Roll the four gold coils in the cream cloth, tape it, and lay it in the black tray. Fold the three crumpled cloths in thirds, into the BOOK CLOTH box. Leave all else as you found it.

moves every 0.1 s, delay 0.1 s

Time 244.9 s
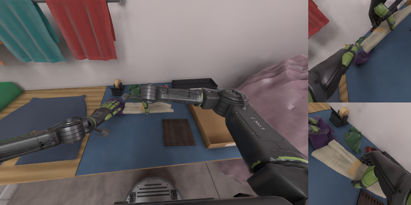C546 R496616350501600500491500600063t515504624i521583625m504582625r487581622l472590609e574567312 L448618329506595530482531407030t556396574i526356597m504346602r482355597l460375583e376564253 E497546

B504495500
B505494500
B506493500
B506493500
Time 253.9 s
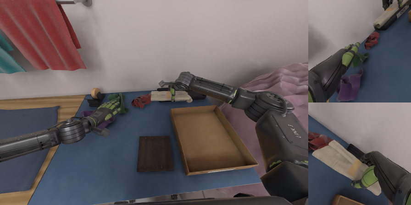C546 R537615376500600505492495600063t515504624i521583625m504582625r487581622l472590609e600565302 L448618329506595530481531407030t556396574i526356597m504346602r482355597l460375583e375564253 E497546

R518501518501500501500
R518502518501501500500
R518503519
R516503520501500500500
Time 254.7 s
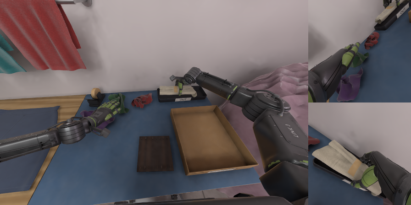C546 R552618394499600506492494599063t515504624i521583625m504582625r487581622l472590609e597566304 L448618329506595530481531407030t556396574i526356597m504346602r482355597l460375583e375564253 E497546

R509502513501501500500
R507502510
R505501507
R504500504
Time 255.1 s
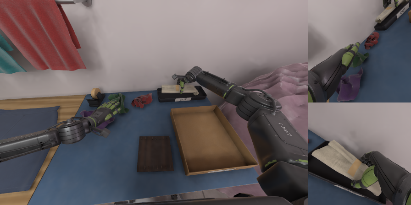C546 R556620400499600507493493600063t515504624i521583625m504582625r487581622l472590609e593567305 L448618329506595530481531407030t556396574i526356597m504346602r482355597l460375583e375564253 E497546

hold
hold
hold
hold
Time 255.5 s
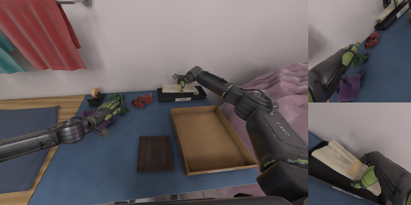C546 R557620401500600507493493600063t515504624i521583625m504582625r487581622l472590609e593567306 L448618329506595530481531407030t556396574i526356597m504346602r482355597l460375583e375564253 E497546

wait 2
R501499499
R502500500
R503501500
R503502500
R504502500499499500500
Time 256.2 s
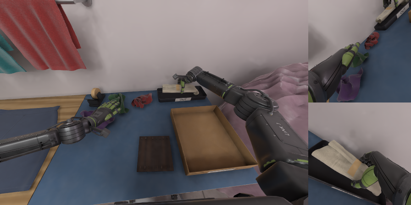C546 R558620402500600507493493600063t515504624i521583625m504582625r487581622l472590609e592567306 L448618329506595530481531407030t556396574i526356597m504346602r482355597l460375583e375564253 E497546

R504503500
R504503500
R504503500
R503503500
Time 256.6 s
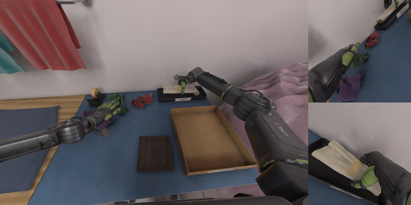C546 R559622402500600506492494600063t515504624i521583625m504582625r487581622l472590609e592568306 L448618329506595530481531407030t556396574i526356597m504346602r482355597l460375583e375564253 E497546

R503504500
R503504500499500500500
R502504500
R501504499
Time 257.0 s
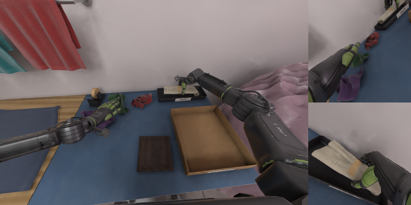C546 R560624403500600505492495600063t515504624i521583625m504582625r487581622l472590609e591569306 L448618329506595530481531407030t556396574i526356597m504346602r482355597l460375583e375564253 E497546

R501504499
R501504499
R500504499
R499504499e497499501
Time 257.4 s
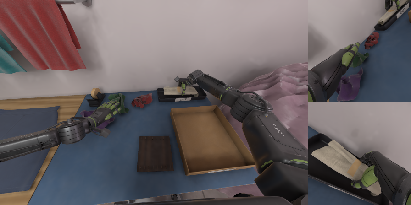C546 R561627403500600505492495600063t515504624i521583625m504582625r487581622l472590609e591570306 L448618329506595530481531407030t556396574i526356597m504346602r482355597l460375583e375564253 E497546

R498504499
R498504499
R499505498
R499504498
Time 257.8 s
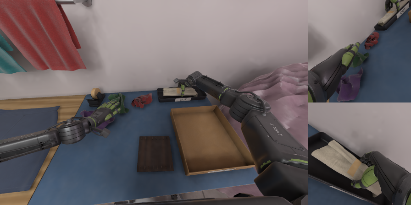C546 R560629403500600505492495600063t515504624i521583625m504582625r487581622l472590609e590570306 L448618329506595530481531407030t556396574i526356597m504346602r482355597l460375583e375564253 E497546

R499503499
R498504499
R498504499
R497503499
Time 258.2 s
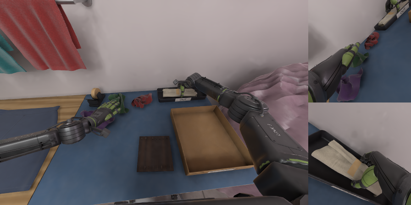C546 R559632403500600505492495600063t515504624i521583625m504582625r487581622l472590609e589572306 L448618329506595530481531407030t556396574i526356597m504346602r482355597l460375583e375564253 E497546

R497503498
R497504498
R497504498
R497503499
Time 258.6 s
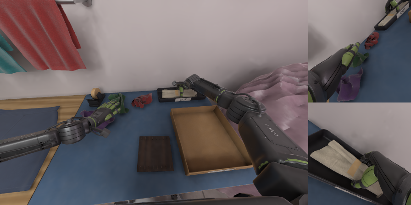C546 R558634403500600505492495600063t515504624i521583625m504582625r487581622l472590609e588573306 L448618329506595530481531407030t556396574i526356597m504346602r482355597l460375583e375564253 E497546

R497502499
R498501499
R498501499
R501499499
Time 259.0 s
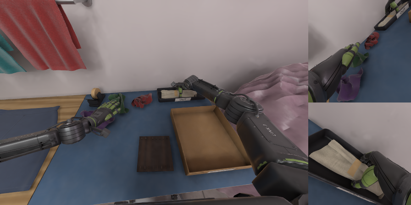C546 R556635403500600505492495600063t515504624i521583625m504582625r487581622l472590609e586573307 L448618329506595530481531407030t556396574i526356597m504346602r482355597l460375583e375564253 E497546

hold
Rr500498499
hold
hold
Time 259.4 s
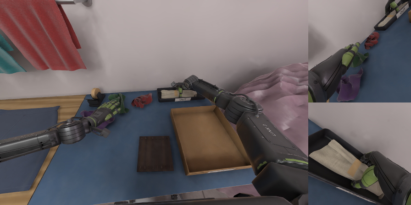C546 R556635403500600505492495600063t515504624i521583625m504582625r487582622l472590609e586573307 L448618329506595530481531407030t556396574i526356597m504346602r482355597l460375583e375564253 E497546

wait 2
Rt500516500i500492500m500499500r500500501
R501498499t500506500i500502500m500505500r500507501l500503499
Rt500497500i500509500m500510500r500511500l500505498
Rt500494500i500510500m500510500r500511499
Ri500509500m501509500
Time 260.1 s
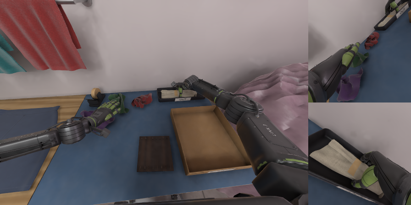C546 R557635403500600505492495600066t515506624i521587625m504587625r487588622l472593608e587573307 L448618329506595530481531407030t556396574i526356597m504346602r482355597l460375583e375564253 E497546

Ri500503500m501506500
Rt500499500m501504500
R500497499
R500494499
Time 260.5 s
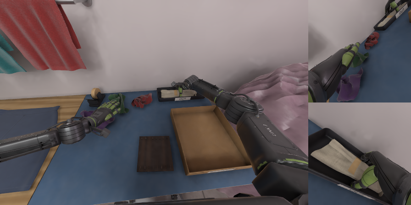C546 R557635403500600505492495600079t515500625i521594625m505595626r487595621l473594608e587573307 L448618329506595530481531407030t556396574i526356597m504346602r482355597l460375583e375564253 E497546

R500489499
R501485498m499502500
R501483498
R501482498m499498500
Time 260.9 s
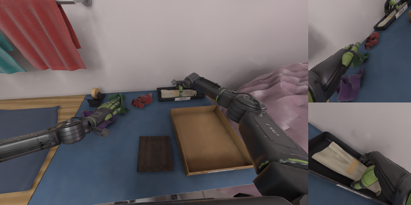C546 R557630402500600505492495600081t515500625i521594625m504597626r487595621l473594608e588572307 L448618329506595530481531407030t556396574i526356597m504346602r482355597l460375583e375564253 E497546

R500481498m500497500
R500482497
R500483496
R499484495501500500500
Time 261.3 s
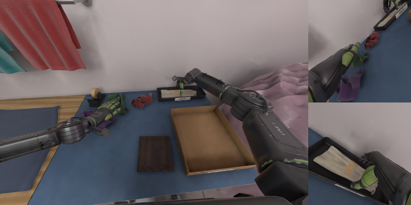C546 R556623402500600505492495600079t515500625i521594625m504594626r487595621l473594608e590569306 L448618329506595530481531407030t556396574i526356597m504346602r482355597l460375583e375564253 E497546

R495485494502500500500
R493486493502500500500
R490487491503500501500
R489488490503500501500
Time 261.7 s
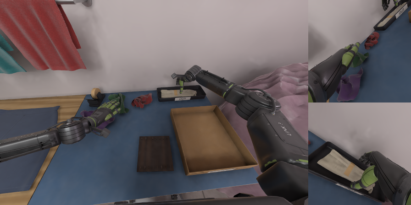C546 R554617400500600508492492599079t515500625i521594625m504594626r487595621l473594608e593566305 L448618329506595530481531407030t556396574i526356597m504346602r482355597l460375583e375564253 E497546

R488489490503500500500
R488490490504499500500e504494500
R491494492e504497498
R495496495502500501500e502500499
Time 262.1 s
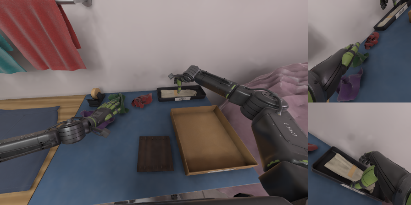C546 R549613396499599513492487599079t515500625i521594625m504594626r487595621l473594608e596565304 L448618329506595530481531407030t556396574i526356597m504346602r482355597l460375583e375564253 E497546

R497498497
R499499498500500500500
hold
hold
Lt503502501i500502502m500502502
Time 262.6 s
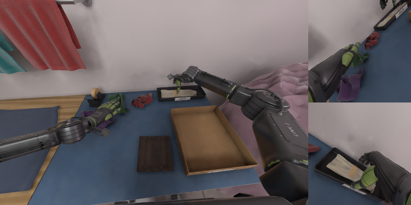C546 R547613395499599514492486599079t515500625i521594625m504594626r487595621l473594608e597565304 L448618329506595530481531407030t556396574i526356597m504346602r482355597l460375583e375564253 E497546

Lt518519511i496510510m499519514r500509508l499501500
Lt521548530i492520518m499571522r502545523l502521517
Lt500575543i490527520m501601489r506589506l511563517
Lt457590539i493526516m503583460r507591462l518580487
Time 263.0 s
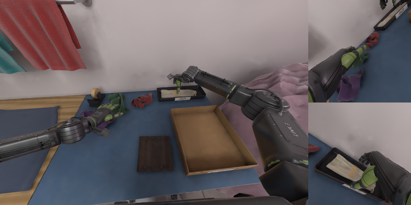C546 R547613395499599514492486599079t515500625i521594625m504594626r487595621l473594608e597565304 L448618329506595530481531407028t576425594i520370610m503395625r484384616l461388595e375564253 E497546

Lt445571522i496519510m502538456r505556451l514559461
Li499510505l511522463
Lt482519497m501502493l505502484
Lt489508498m500501495r500500494l502500494
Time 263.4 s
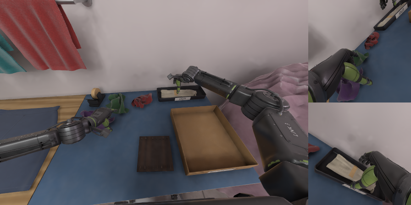C546 R547613395499599514492486599079t515500625i521594625m504594626r487595621l473594608e597565304 L448618329506595530481531407067t523507625i515393623m506456579r490460572l478461564e375564253 E497546

Rm500499500 Lm500500496l501500496
Rt500497500i499503500m500486497r500492500l500501500 Lr500499497l500500498
Rt500493500i497508500m500467484r500472493l502482503 Lt499500500r500500499l500500499
Rt500490499i495510499m502455462r502452471l506454491 Lr500500499
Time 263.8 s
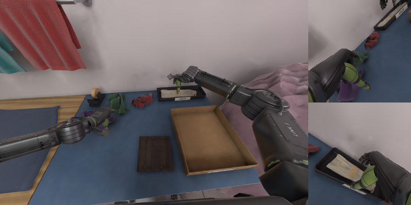C546 R547613395499599514492486599078t515498625i520596626m504585624r487589621l473593608e597565304 L448618329506595530481531407072t515512623i515396624m506456574r490460567l479461560e375564253 E497546

Rt500492498i495507498m502468457r503456450l507446465
Rm502484471l503468453
Rr501494478l501491466
Rm500498494l500502484
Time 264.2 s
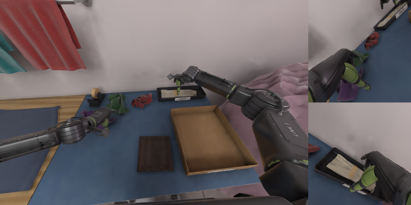C546 R547613395499599514492486599071t515489623i515605624m506544580r490540572l479537569e597565304 L448618329506595530481531407071t515512623i515396624m506456574r490460566l479461560e375564253 E497546

Rm500500495r500501495l501501494
R500498499t500515502i500486502 Lt500491501i500509501
R497498498500499500500t500518502i500483502 L500498499t500488501i500512501
R493496497501498500500t500516501i500485501 L498498500500501500500t500486501i500511500
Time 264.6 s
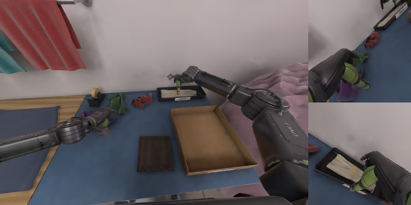C546 R547613395499599514492486599060t515496624i515597625m506544574r490540567l479539560e597565304 L448618329506595530481531407063t515507624i515402626m506456574r490460566l479461560e375564253 E497546

R488494495501496500500t500511500i500490500 L497497501500502500500t500487500
R483492494501495501500t500512500i500490500 L495496501499502501500t500487500i500508499
R476491492501493501500t500514500i500490500 L493496501499503501500t500487500i500512500
R472491490501492500500t500511500i500489500 L492496502499504500500t500488500i500513500
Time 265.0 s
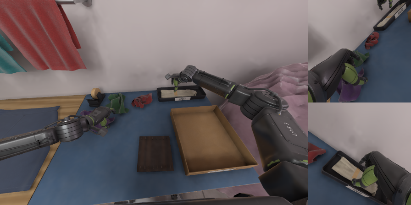C546 R541610393497599515486485598035t515513625i515582626m506544574r490540566l479539560e596564304 L446617330506596529479530407041t515491624i515414625m506456574r490460566l479461560e375563252 E497546

R470491488501491500500t500501499i500497499 L491495502498504500500t500490500i500512500
R468491487501491501500t500499500i500496500 L491494503498504501500t500500499i500502500
R468491487501490501500t500499500e491495505 L491494503499504501500t500494499i500507499m500500498r500500498l500500498
R469493487501490500500t501506499i501492499m500500499r500500499l500500499 L491495503499505501500t500498500i500503500m500500501r500499500l500500499
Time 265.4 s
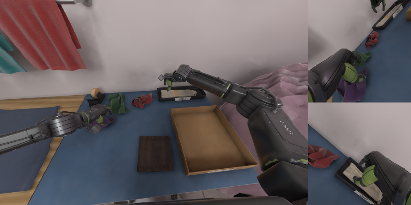C546 R527607389495599516473483595026t515518624i515575626m506544574r490540566l479539560e593564306 L442615331507596526473527408026t515482624i515425625m506456574r490460566l479461560e374560249 E497546

R470494486501490500500t500502500i500497500m500500501l499500500 L491495502499505501500m500500501l500500501
R469496485500490500500t500504499i500495499m500499500l500500499 L492494502498504500500t500498500i500503500m500500501r500500501l500500501
R469497485500490500500t499500500i499501500m500500501l500500501 L492494503498504500500t500490498i501511498m500500497r500500498l500500499
R470498485500491500500t500503500i500497500m500500499l501500500 L492495503499504501500t500499500i500502500m500500499r500501500l501500500
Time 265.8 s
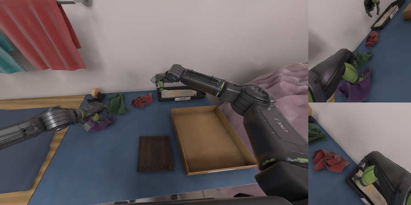C546 R513605383493598516459483589019t515522624i515569625m506543574r490540566l478539559e589563308 L438613332508597523466525409020t515478624i515430625m506456574r490460566l478461560e373558246 E497546

R470499484500490500500t500500501i500502501m500501500 L492494503499504501500i499497501m500500501
R471500484500490500500 L491494502499504501500r500500501l500500501
R471501484499490500500i500502500m500500501e486498504 L491494502499504500500
R471502483499490499500 L492495503498504500500i500499500
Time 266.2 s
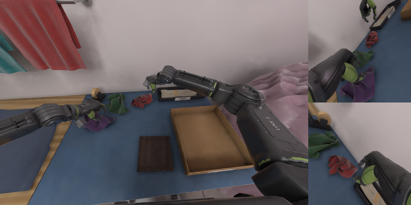C546 R500605377491599514446483582020t515522625i515571626m506544574r490540566l479539559e583564310 L434612334509597521460523411019t515477624i515429626m506457574r490460566l479461560e373556244 E497546

R471503482499490499500 L492494503498505501500
R471505481498490499500 L492494503499505501500
R472505481498490499500 L491494503499504501500
R473506481498490498500 L492494502499504501500
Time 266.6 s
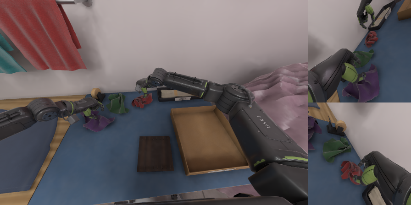C546 R487608370491599511434486574020t515522625i515571625m506543575r490540566l479539559e576564312 L430610335509598518454520413020t515477624i515429626m506456574r490460566l478461560e373555244 E497546

R474507481498490498500 L492495502499504501500
R477507482498491499500 L493495502499504500500
R482506485499493499500 L495495502499503500500
R486504488499494499500 L497496501499502501500
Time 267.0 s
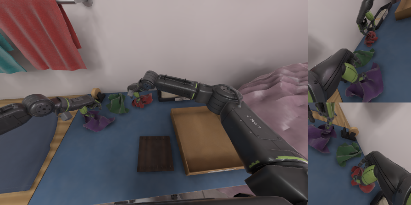C546 R476611362493600506424490564020t515522625i515571625m506543575r490540566l479539559e568565313 L427608337510598516449519416020t515477624i515429626m506456574r490460566l478461560e373555244 E497546

R491502492e491498501 L498497500
R496501495500498500500 L499498500
L500499500500500500500
L501499499
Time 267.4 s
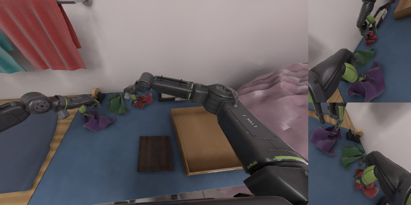C546 R472612359493600506421491560020t515522625i515571625m506543575r490540566l479539559e565565313 L425607337509598515448517416020t515477624i515429626m506456574r490460566l478461560e373555244 E497546

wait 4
L502498499
hold
hold
hold
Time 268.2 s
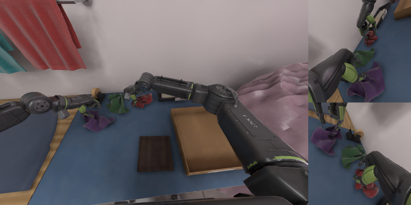C546 R472612359493600506421491560020t515522625i515571625m506543575r490540566l479539559e565565313 L426607337509598515448517416020t515477624i515429626m506456574r490460566l478461560e373555244 E497546

R499499500500498500500t500506500i500495500
R498499500500496500500
R496501501499493500500i500495500
R494502502499490499500t500505499i500495499m500500499
R493504502499488499500t500500499i500499500m500500499
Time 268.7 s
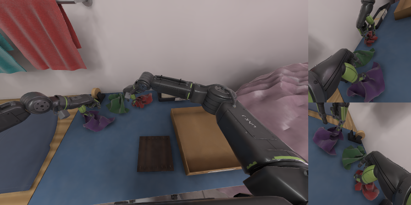C546 R471613360493600504417492556012t515528625i516567626m506543575r490540566l479539559e563565313 L426607337509598515448517417020t515477624i515429626m506456574r490460566l478461560e373555244 E497546

R493506502500487499500t499500500m500501500
R494510502500488499500t500499500m500500501
R494511502499489499500
R495512502499489498500i499499500
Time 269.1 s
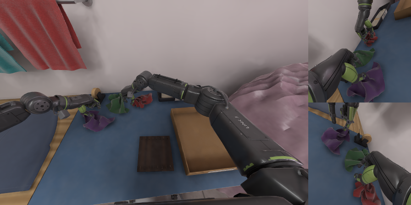C546 R468616361495600502408494540011t515528624i516566626m506544574r490540566l479539559e557568313 L426607337509598515448517416020t515477624i515429626m506456574r490460566l478461560e373555244 E497546

R495513501500490498500
R496515500500491499500e481502497 L501499499
R496516500500492499500
R497516501500493499500
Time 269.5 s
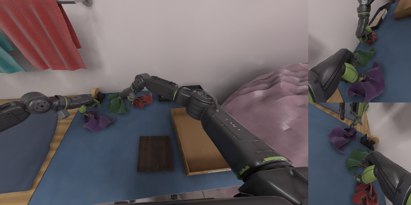C546 R465623362497600500403497525010t515529624i515565626m506543575r490540566l479539559e549570311 L426607337509598515448517417020t515477624i515429626m506456574r490460566l478461560e373555244 E497546

R497518500500493499500
R498519500500494499500
R498520500500496499500
R499515499501498499500
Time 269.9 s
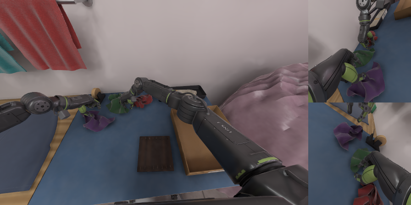C546 R464631363499600500401499515010t515529624i515565626m506543575r490540566l479539559e540573308 L426608337509598515448517416020t515477624i515429626m506456574r490460566l478461560e373555244 E497546

R500509498501498499500
R502504499
hold
hold
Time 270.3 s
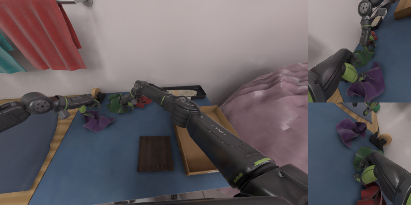C546 R463636363500600500401500512010t515529624i515565626m506543575r490540566l479539559e534575306 L426608337509598515448517416020t515477624i515429626m506456574r490460566l478461560e373555244 E497546

hold
hold
hold
R502497499
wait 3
R500500497
R499502497
